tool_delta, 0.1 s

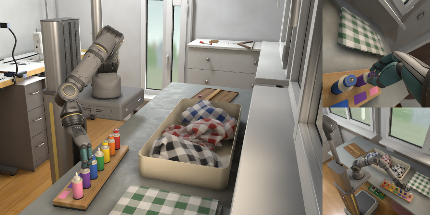R -216 480 879, 3 100 -4, 48 -5 -87, 13, tips 12 24 105, 20 49 106, 5 50 105. Base. Camera 580, 1 32 95, 100 -2 0

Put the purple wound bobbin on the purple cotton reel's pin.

R500500500500500500487t500504499i500498499m500498499 B500500500
